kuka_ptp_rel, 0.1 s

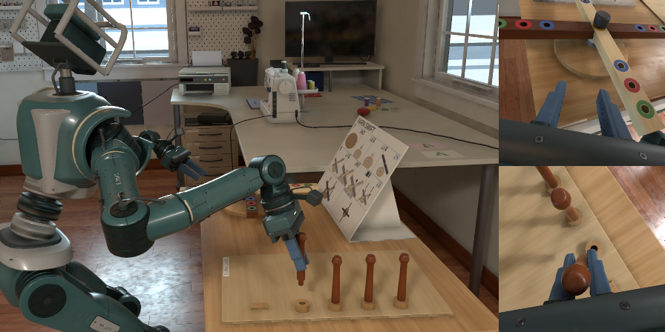R joints 123 117 -113 114 -117 89 51, 289 -597 108, 21 -29 -93, -80 -60 1, 15. L joints 19 47 -28 119 -110 50 -19, 467 123 86, 47 -71 -52, -83 -56 1, 40. Torso joints 264. Base. Camera -391 -1362 625, 56 78 -29, 81 -59 -1

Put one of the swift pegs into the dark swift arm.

R: PTP_REL {A1 1.22, A2 -1.98, A3 -1.95, A4 2.02, A5 0.37, A6 0.22, A7 1.66}
R: GRIP(0.4)
